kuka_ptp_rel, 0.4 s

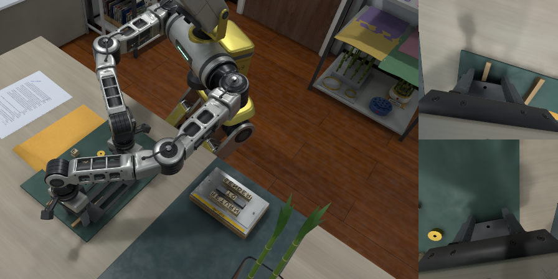R joints 85 -15 -98 66 -87 76 -127, 380 177 25, -6 11 -99, -46 88 13, 60. L joints 79 26 -80 47 -106 92 48, 587 277 27, -6 12 -99, 46 -88 -13, 60. Torso joints 299. Base. Camera 612 866 1075, -39 -50 -77, -86 49 13

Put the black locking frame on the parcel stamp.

R: PTP_REL {A1 -0.31, A2 -1.31, A3 0.20, A4 -3.47, A5 0.32, A6 0.34, A7 -2.18}
L: PTP_REL {A1 -0.46, A2 1.67, A3 0.08, A4 4.12, A5 0.11, A6 0.48, A7 2.37}
